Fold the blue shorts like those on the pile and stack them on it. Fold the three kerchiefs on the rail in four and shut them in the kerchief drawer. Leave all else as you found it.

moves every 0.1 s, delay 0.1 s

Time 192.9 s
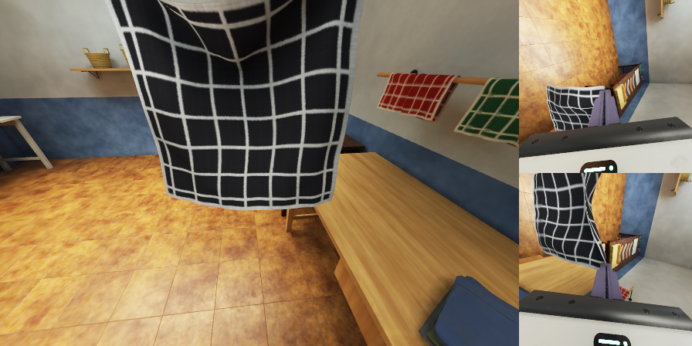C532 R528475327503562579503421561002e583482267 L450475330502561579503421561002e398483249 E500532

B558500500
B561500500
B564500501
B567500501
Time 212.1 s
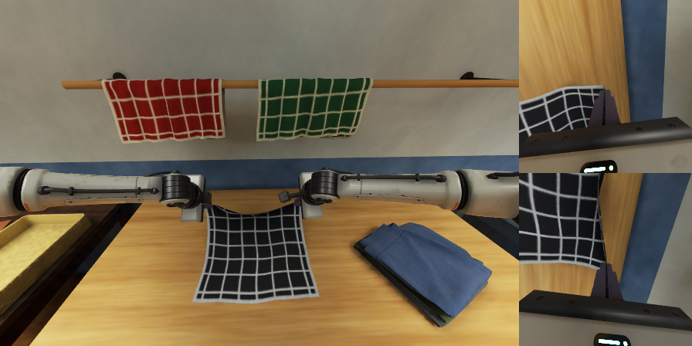C532 R535609373497577564496436576002e598536293 L452609369498576565497435576002e396531286 E500532

R506498485500499500500 L500498482500499500500e494496495
R505499485 L500499482501499500500e496496496
R504499484 L501500483e495498496
R504500484501500500500 L502500483
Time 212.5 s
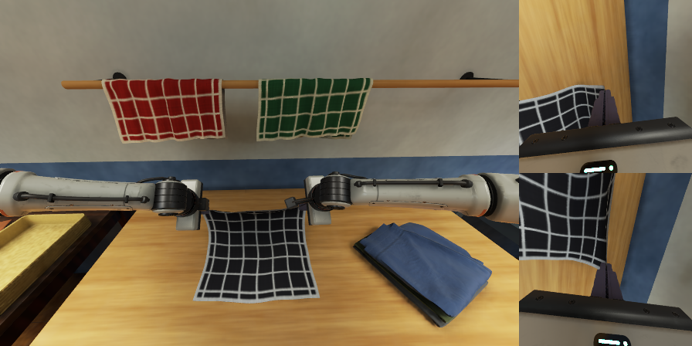C532 R537608366496576564495436576002e603535290 L452608361496576565496435576002e394529284 E500532

R502501484 L502500483501500500500
R502501483501500500500 L501500483
R501500483 L502501483501499500500
R501500483501500500500e504498496 L502501483
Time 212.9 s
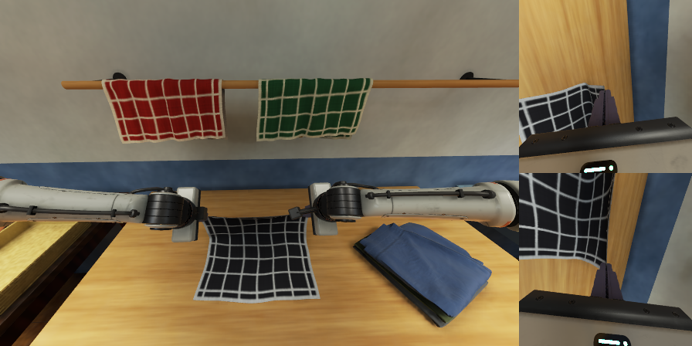C532 R538608359496575566495434575002e607536287 L453608354496575566496434575002e391530282 E500532

R500500484 L502500483501500500500
R501500484501500500500 L501500483501500500500
R501501484 L501502483
R501504483501500500500 L501503483501500500500e499500499
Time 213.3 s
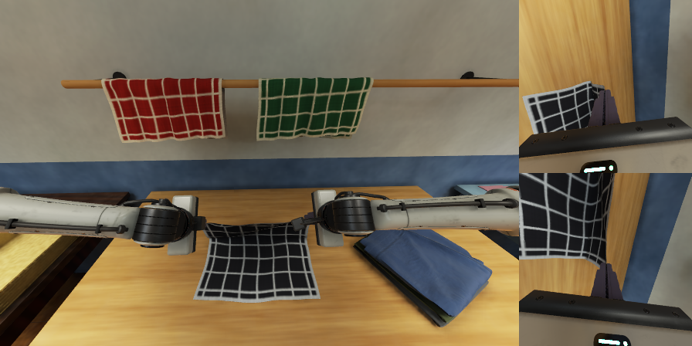C532 R539608352496574567495433574002e610535285 L454608346496574567495433574002e390530280 E500532

R501505484 L501505484
R501507484501500500500 L501507485501500500500
R501508484 L501509485
R500509485501500500500 L501509485501500501500
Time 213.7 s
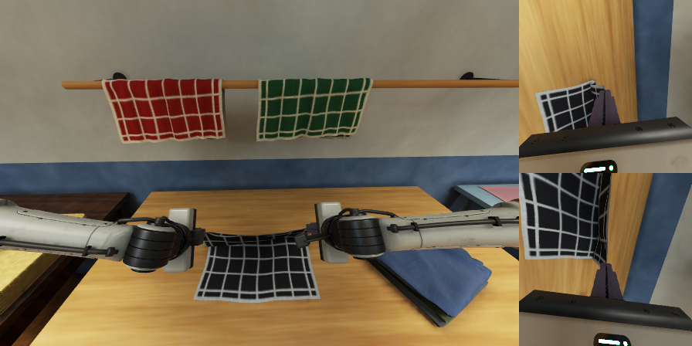C532 R539611344496574568496432573002e612537284 L454611339496573568495432573002e389532280 E500532

R501509486 L500509485
R501510486501500500500 L501510486501500500500
R501510486 L501510486
R501510486501500500500 L501510486501500500500
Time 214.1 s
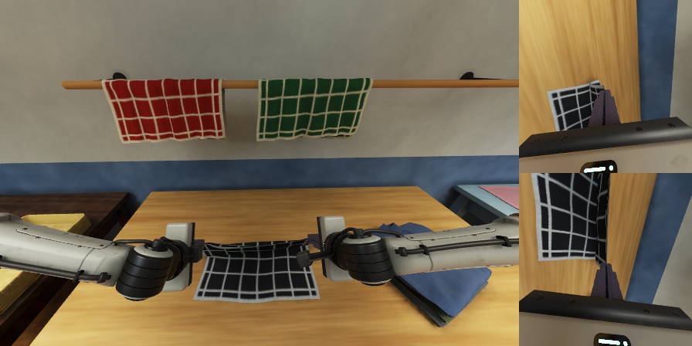C532 R540615338496573569496431573002e613540283 L455615333496572569496431572002e389535281 E500532

R500510486 L500511487501500500500
R500512486 L500511487
R500512487501500500500 L500511487501500500500e503507503
R500512488e499507501 L501512487
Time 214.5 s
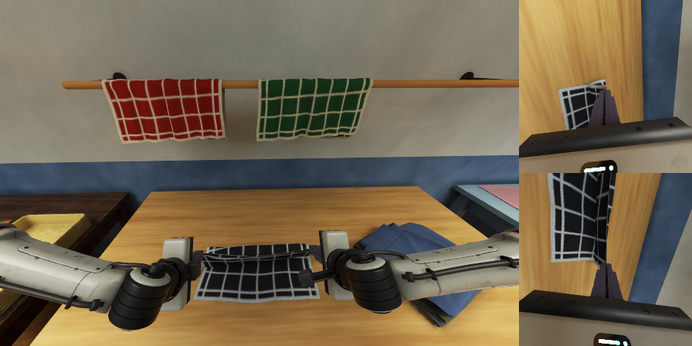C532 R540620332496572569496431572002e613544282 L455620327496572570496430571002e389540281 E500532

R500512488 L501513488
R500513488 L500513488
R501514488 L500514488e500520498
R501513489501500500500 L500513489501500500500e499524496
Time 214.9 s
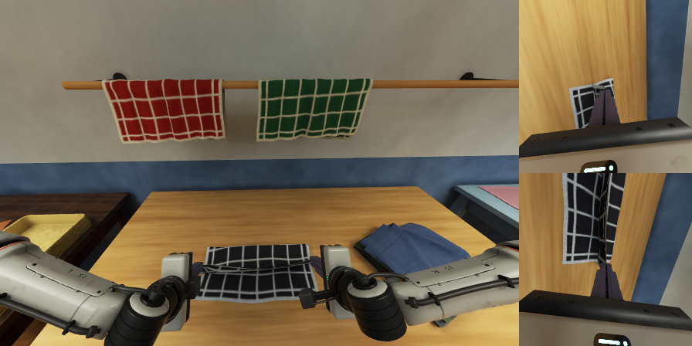C532 R540625327496572570496430571002e613548283 L455626321496571570496430571002e391544283 E500532

R500513489 L500513489e500520497
R500513489 L500513489e501516498
R500514489 L500514490e500518496
R500515490 L500515490e499521494
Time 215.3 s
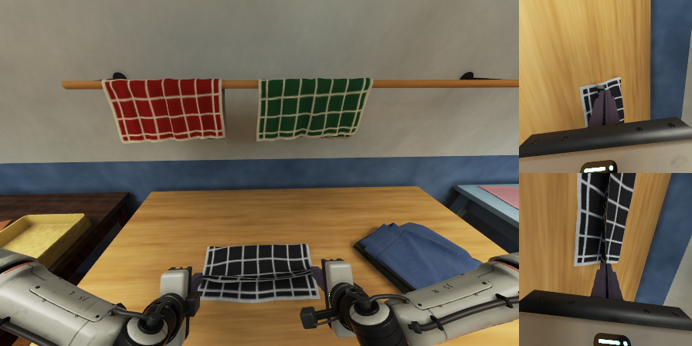C532 R540631322496571570496430571002e612553282 L455631316496571571496429571002e391552281 E500532

R500515490 L500515490e500518495
R500514491 L500514491
R501511493 L500511493
R501509495 L500508495
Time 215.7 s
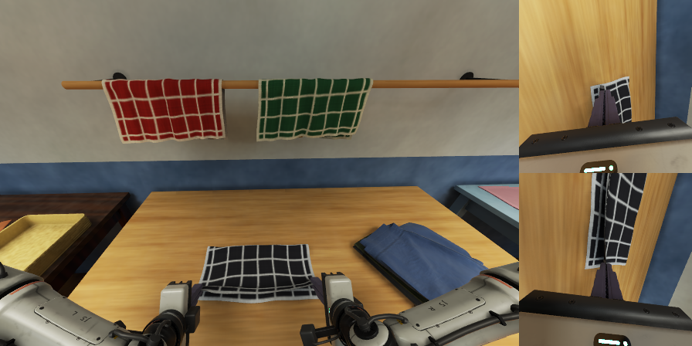C532 R540637318496571570496430571002e611558282 L455638312496571571496429571002e391560280 E500532

R500505497 L500505497
hold
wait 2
R500500500 L500500500
R500502499 L500502500
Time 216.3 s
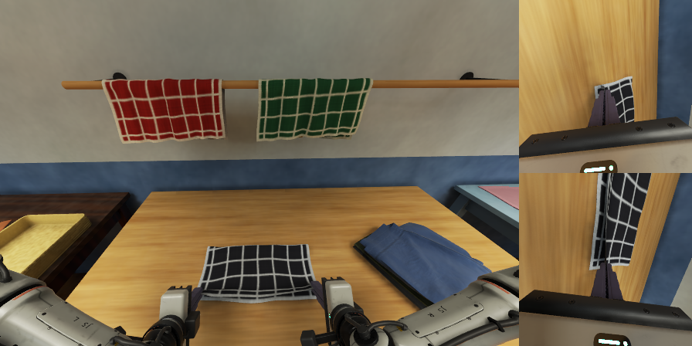C532 R541639316496571570496430571002e611560282 L455640311496571571496429571002e391562279 E500532

R500504497 L500504500
R500506496501501500500 L500505499501501500500e497506496
R500506496 L499505499e495508493
R500506496 L499505499500501500500e494507492
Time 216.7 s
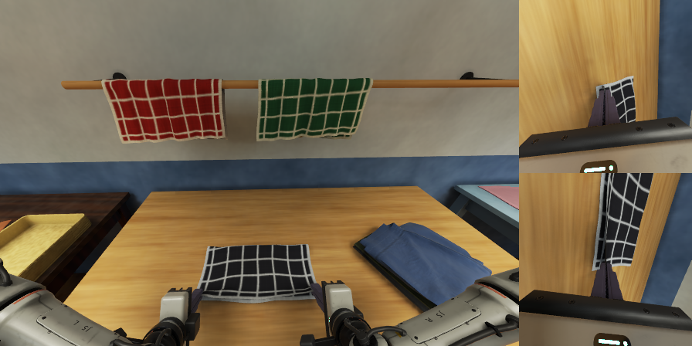C532 R541641315497571571496429571002e610561282 L455641311496570571496429570002e391563279 E500532

R500505497500501500500 L499504500500501500500
R500504497 L500503500
hold
hold
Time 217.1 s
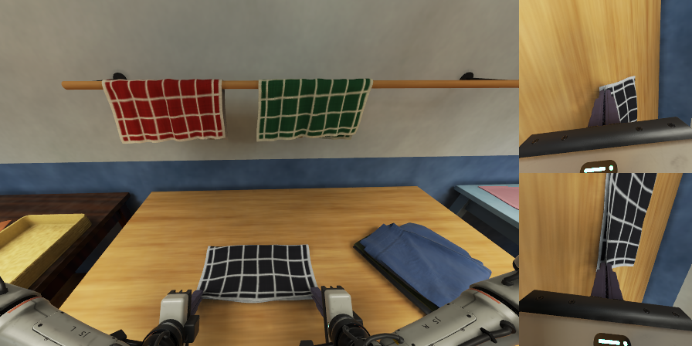C532 R540643314497571571497429571002e609564282 L455643311497570571497429570002e390565276 E500532

hold
R500499500500500500510 L500500499500500500510
R500499499500500500508 L500499499500501500508
R500498498 L500498498
R500497498500500500515 L499497498499500500505
R500497498 L499498498
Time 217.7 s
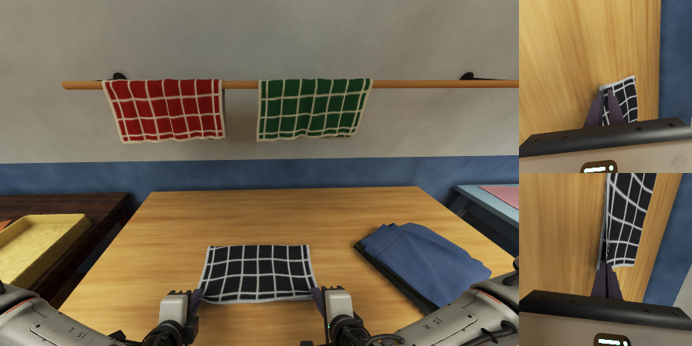C532 R540643313497571571497429571005e609564282 L455643310498570571498429570012e389565276 E500532

R500498497500501500510 L500498498500500500508
R500498498 L500498498
R500499499 L500498498
hold
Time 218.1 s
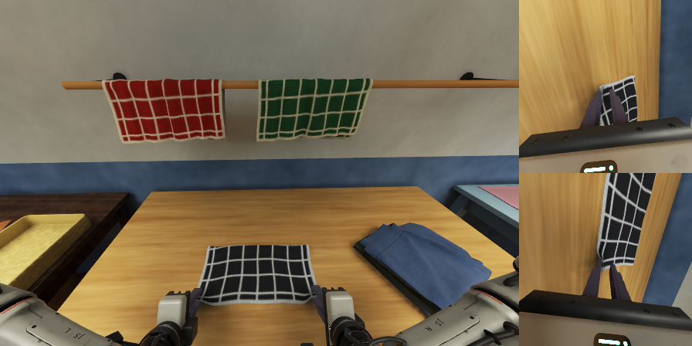C532 R540641312498571571498429571020e609564282 L455642309498571571497429571020e389565276 E500532

hold
hold
R500499497499500500500 L500499497499500500500
R500497493498500500503 L500498494498500500503
R500495490497500500500e501496501 L499496491497500500500
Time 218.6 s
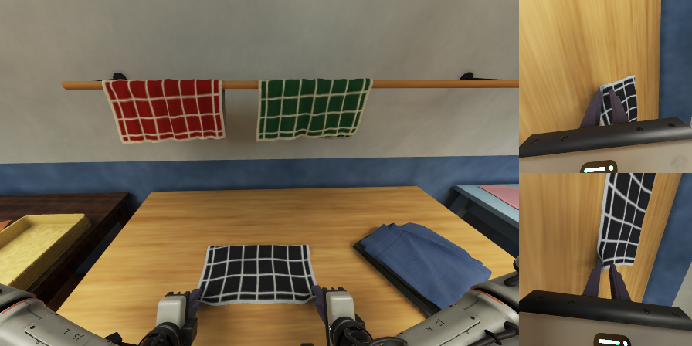C532 R541641312498571570498430571020e609564282 L455641308498571570497430571020e389565276 E500532

R500494489496500500505e502493502 L499495490496500500504
R501493491494500500500 L500492492494500500500
R501490494492500500500 L501490494492500500500
R500488497491500500500 L500489496490500500500
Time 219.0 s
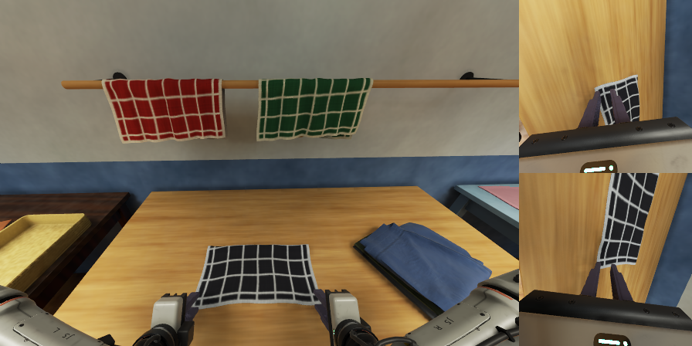C532 R541638308498575566497434575025e610561282 L455638305498576565497435576024e387562275 E500532

R500488498490500499500 L500488498490500500500
R499488498490500499500 L500488499491500500500
R500488499491500500500 L500488499491500500500
R500488500492500500500 L500487500492500500500
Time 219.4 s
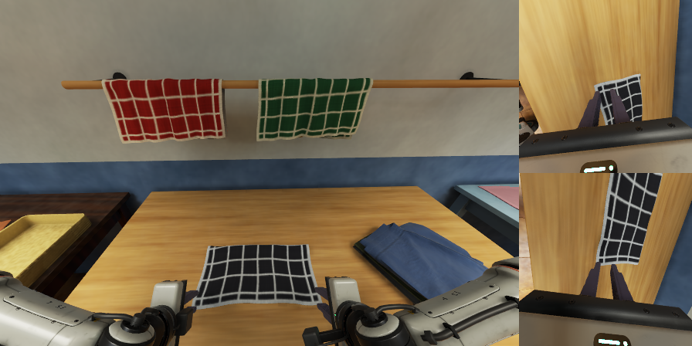C532 R541633306499584554497446584025e612553282 L455633304498584554497446584024e385555275 E500532

R500488500492500500500 L501488500492500500500
R500490501494500500500 L500490500493500500500
R500493501496500500500 L500493501496500500500
R500496500 L500496501498500500500
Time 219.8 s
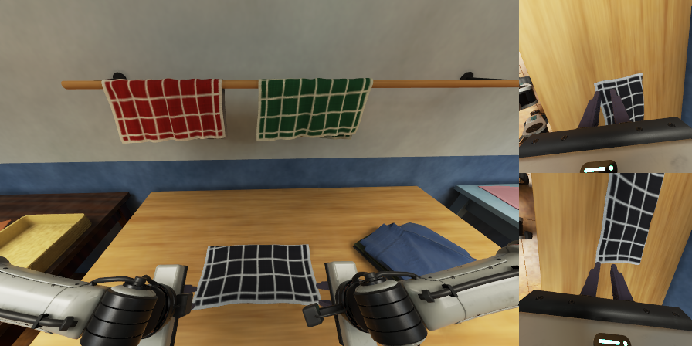C532 R541628306499590544497456590025e614547282 L455628303498590543497456590024e384549275 E500532

hold
R500500500500500500500
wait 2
B500500496
B500500489
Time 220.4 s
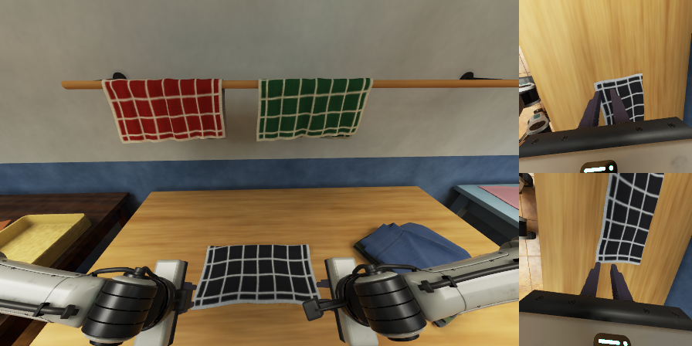C532 R541627306498591542497458590025e614546282 L455627304498591542497458591024e383548275 E500532

B499500481
B499500473
L501500500 B499500465
B499500458
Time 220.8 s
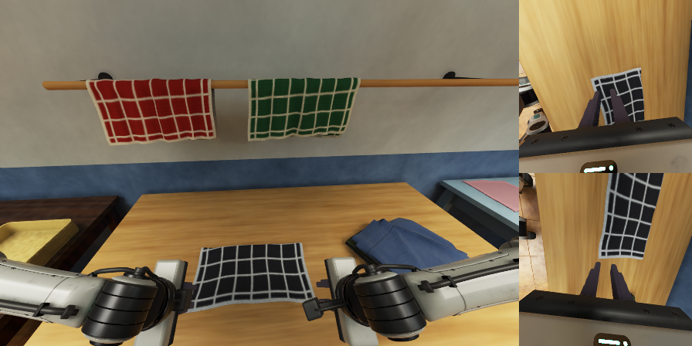C532 R541627306499591542497457590025e614546282 L455627304498591542497458591024e384548275 E500532

R501500500 B498500451
B498500445
B498500440
B498500435
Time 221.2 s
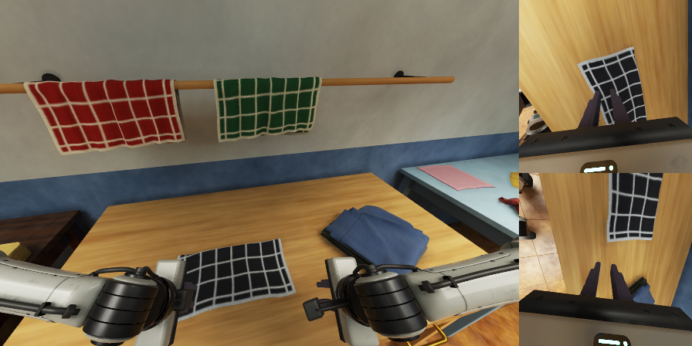C532 R541627306498591542497457590025e614546281 L455627304498591542497458591024e384548275 E500532

B497500430
L501500500 B497500426
B497500422
B497501420
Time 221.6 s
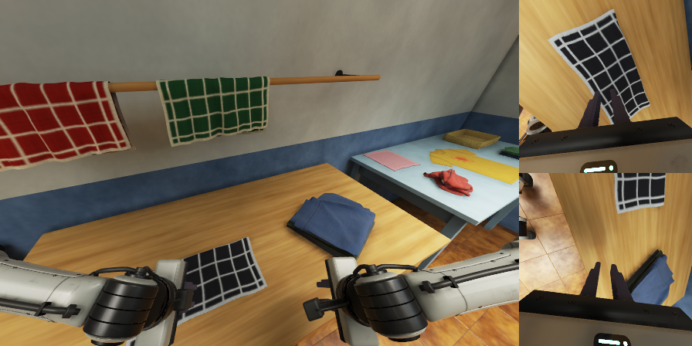C532 R541627306498590543497457590025e614546281 L456627304498591542497458591024e384548276 E500532

B497501419
B498500418
B498500418
R501500500 B497500419
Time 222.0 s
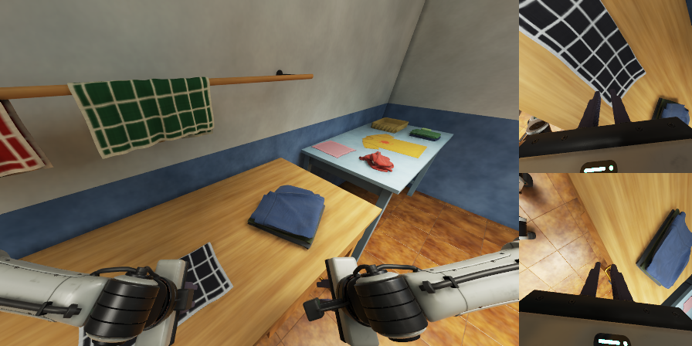C532 R541627306498590543497457590025e615546281 L456627304498591542497458591024e384548276 E500532

B497500420
B497500422
B497500425
B498500429
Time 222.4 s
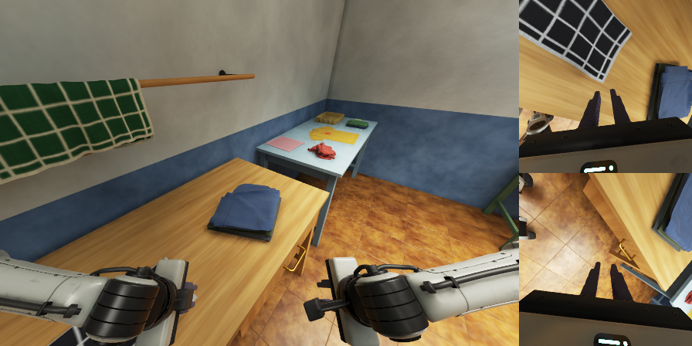C532 R541627306498590543497457590025e615546281 L456627304498591542497458591024e384548276 E500532

B498501434
B498501439
B498500444
B498500450
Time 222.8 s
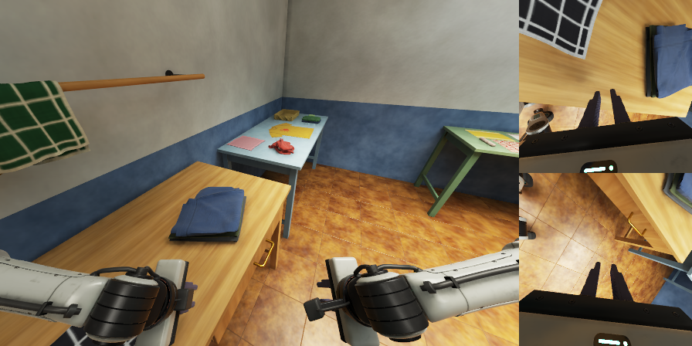C532 R541627306498590543497457590025e615546281 L456627304498591542497458591024e384548276 E500532

B498500457
R499500500 L499500499 B499500465
B500500472
L499500500 B500500479
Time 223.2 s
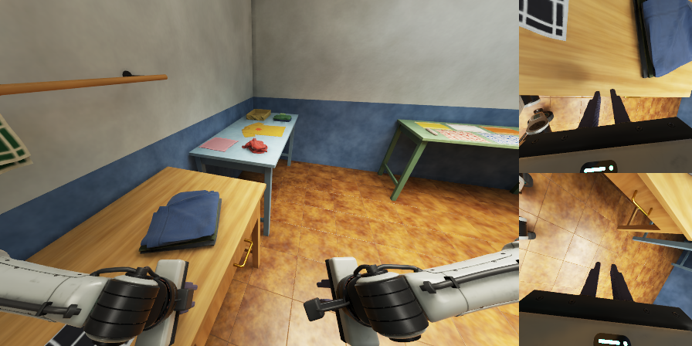C532 R541627306498590543497457590025e614546281 L456627304498591542497458591024e384548276 E500532

B499500487
R499500500 B498500495
B490500500
B476500501
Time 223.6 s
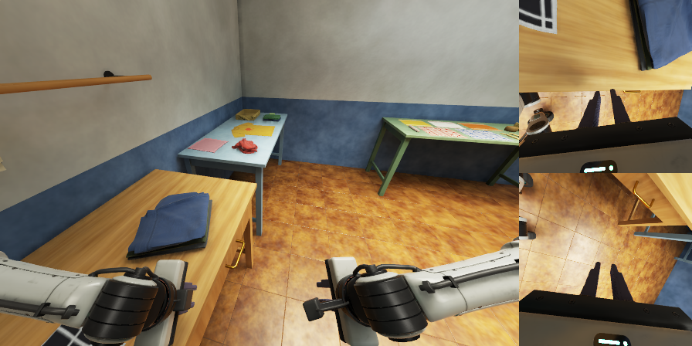C532 R541627306498591543497457590025e614546281 L455627304498591542497458591024e384548275 E500532

R500499499 B463500500
B460500500
B468500500
B485500500
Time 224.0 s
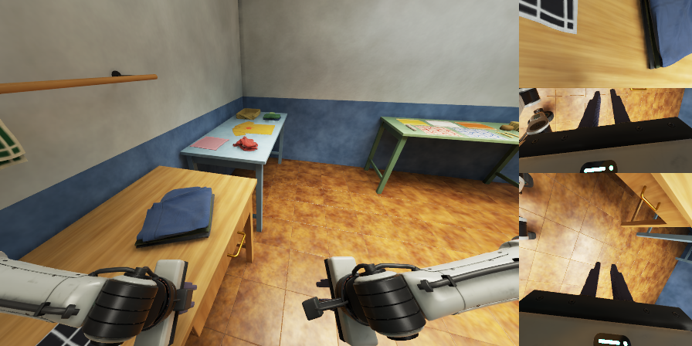C532 R541627307498590543497457590025e614546282 L455627304498591542497458591024e384548276 E500532

hold
hold
hold
hold
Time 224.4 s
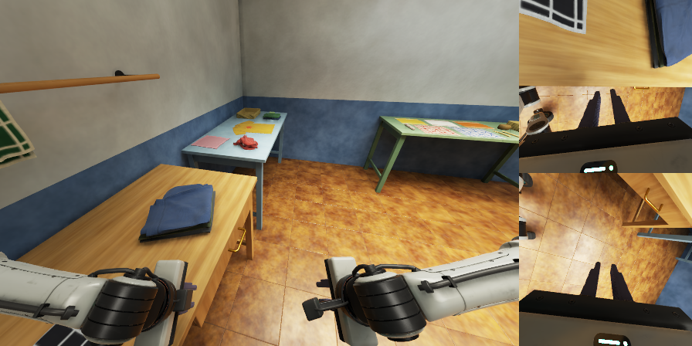C532 R541627306499591542497458590025e614546281 L455627303498591542497458591024e384548275 E500532

hold
hold
E500505
E500521
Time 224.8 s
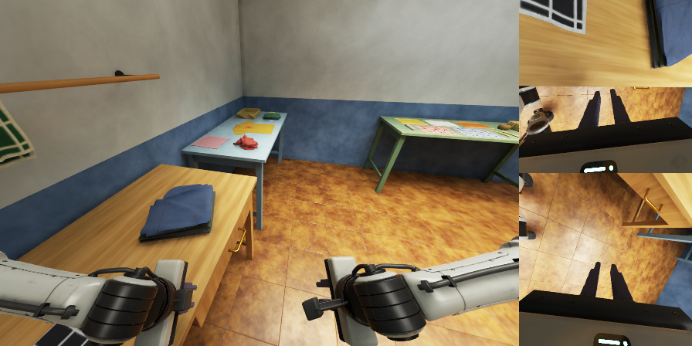C532 R541627306498591542497458590025e614546281 L455627304498591542497458591024e384548275 E500532

E500538
E500542
hold
hold
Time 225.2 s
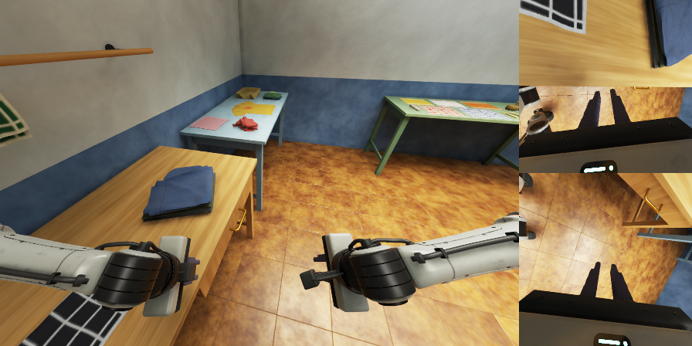C539 R541625307498591542497457590025e614543282 L455625305498591542497458591024e384545276 E500539

hold
hold
hold
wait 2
R494501507502497500500 L496496501499502500500
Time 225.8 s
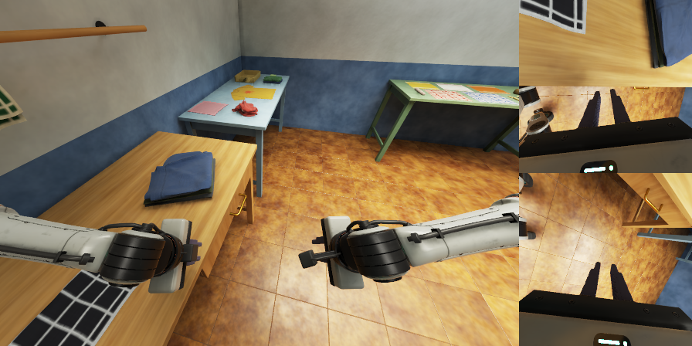C542 R541624308499591542497457590025e614542283 L455624305498591542497458591024e384544277 E500542

R487503515504493499503 L491492502497503501505
R480505523505490498500 L486487503495505501500
R475505529507487499505 L483484504494507501507
R473506532508486499500 L481482504494508502500
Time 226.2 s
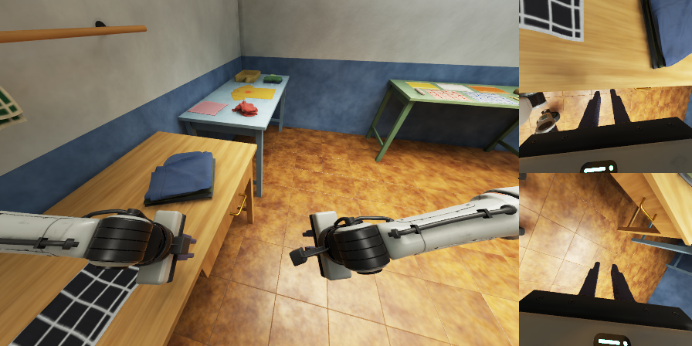C542 R534625316495588548486452587030e610543286 L451619306500593537503463593024e379540272 E500542

R473506532508486499500 L481482503494508502510
R473506532508485498500e483501512 L481482504494508502500
R472505532508485498505e484501511 L481482504494508502503
R472504532508486499500e483502510 L480482504494507501500
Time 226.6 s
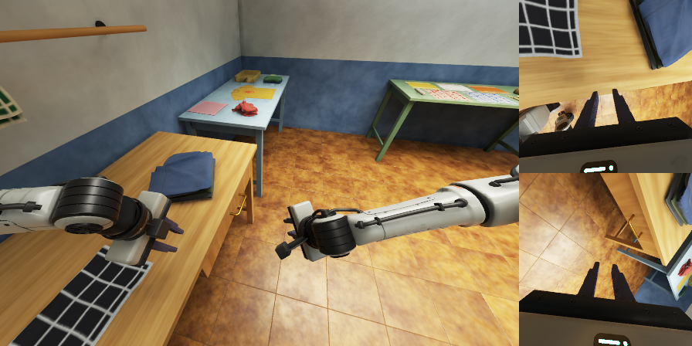C542 R522628330485582556466443575035e603544292 L442611307501596528516472595037e373535262 E500542

R472506531508486499500 L480482503494507501503
R472506531508485499500 L481482503494508502500
R472505531508485499504 L481482504494508502503
R473505531508486499500 L481482504494508502500
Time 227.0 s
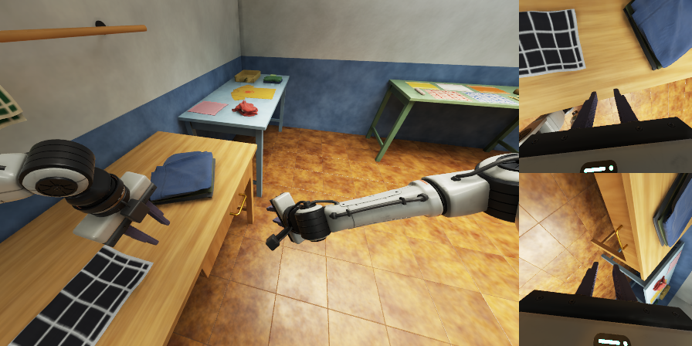C542 R509630343474575560450436559039e595546296 L434603309502598519527481594043e370532255 E500542

R472506530508486499500 L480481504494507502503
R472506530508486499500 L480482503494507502500
R472505530508486499504 L480482503493508502503
R473505530507486499500 L480482504493508502500
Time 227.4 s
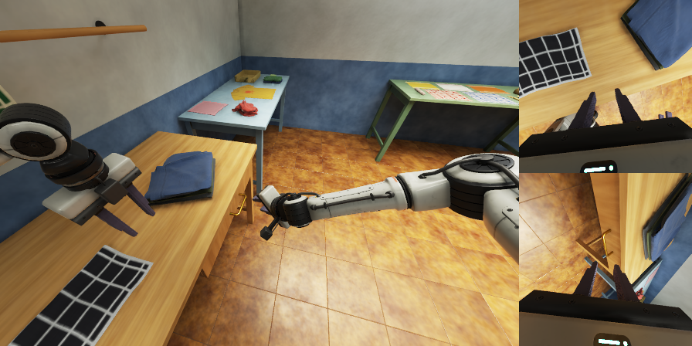C542 R497633357462569562439431539043e587549299 L425595310502600509538491592049e369530253 E500542

R474506529507486499500 L482482504494507502500e501491501
R478505523506488499500 L485485503496506502500
R484503516505492499500 L489489502497504501500
R492501509 L494495501498502500500
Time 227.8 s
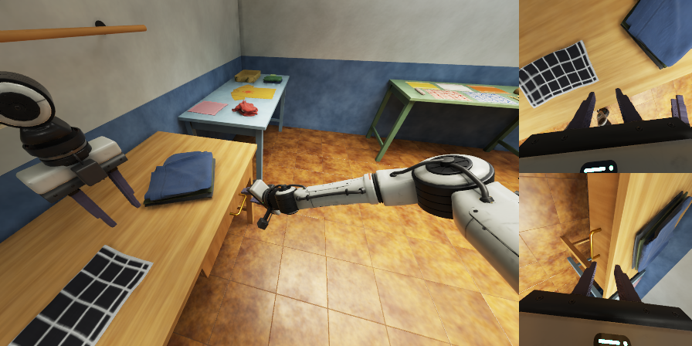C542 R486635368452563561432430519043e577551301 L418588311501600501548499588049e369527253 E500542

R498501503501499500500 L498499500
hold
hold
hold
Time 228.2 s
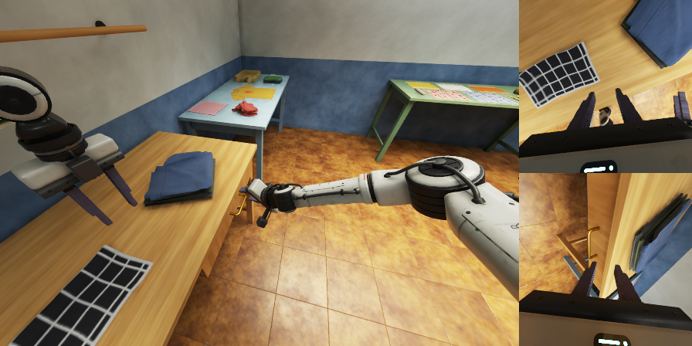C542 R485635369451562561431429517043e575552301 L417587312501600500549500587049e369527254 E500542

R500504500e499501501 L500504500e500504501
R500512500e499509501 L500512500e500512501
R500519500e500518500 L500520500e500519501
R500525500e500524499 L500525500e500521500
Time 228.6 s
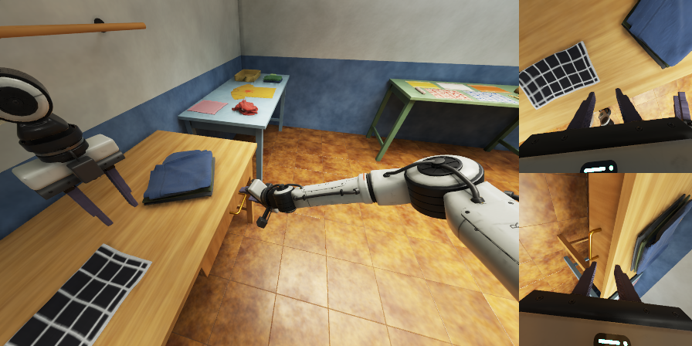C542 R485635369451562561431429517043e575551302 L417588312501600500548500587049e369526254 E500542

R500525500e500525499 L500525500e500521500
R500522500e500521500 L500521500e500521500
R501520501e500520500 L500520500e500521500
R500519500e500519500 L500519500e500520501
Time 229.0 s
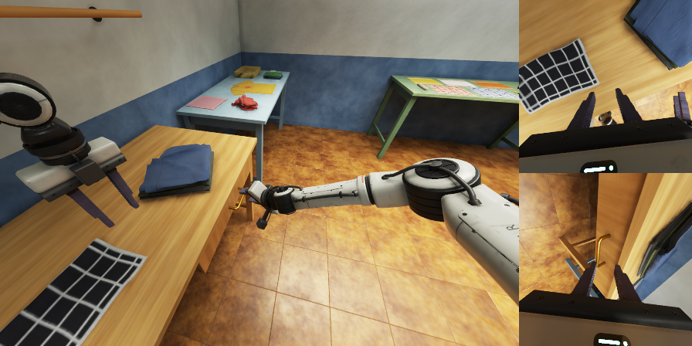C542 R485637369451562561431429517043e574552301 L417589312501600500548500587049e369527254 E500542

R500517500e501517500 L500518500e500518501
R500516500e501516500 L500516500e500517500
R500512500e501513501 L500512500e501516500
Le501510501
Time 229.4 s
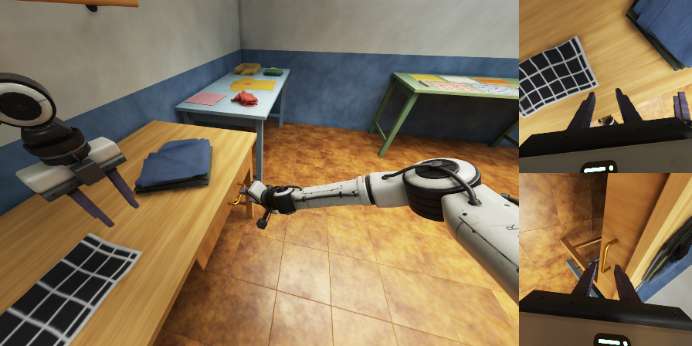C542 R485637369451562561431429517043e574552301 L417589312501600500548500587049e369527254 E500542

hold
hold
hold
hold
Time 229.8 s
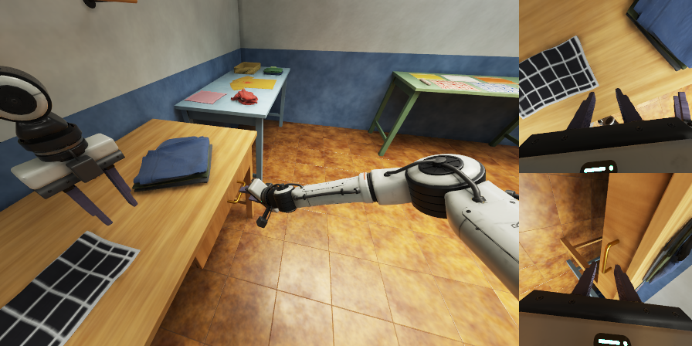C542 R485635369451562561431429517043e575551302 L417587312501600500548500587049e369528254 E500542

R499503502
R497505504500500500495
R495507506
R493509508499500500491
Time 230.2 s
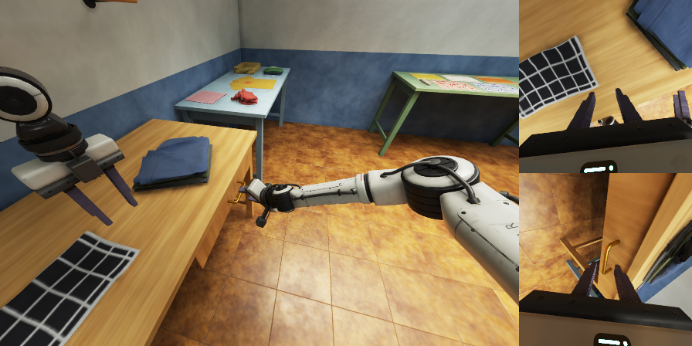C542 R484636371451562561431429517040e573552302 L417587312501600500548500587049e369528254 E500542

R492510509
R493510510
R493509509
R493509509500500500497
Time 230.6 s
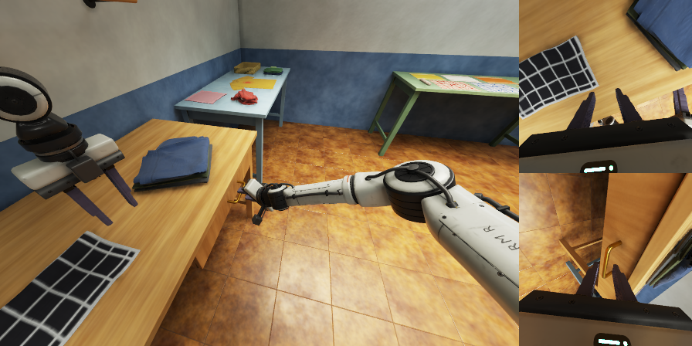C542 R480641375451563560431430517034e567555302 L417587312501600500548500587049e369528254 E500542

R493510509
R493509509
R494507507
R496505505
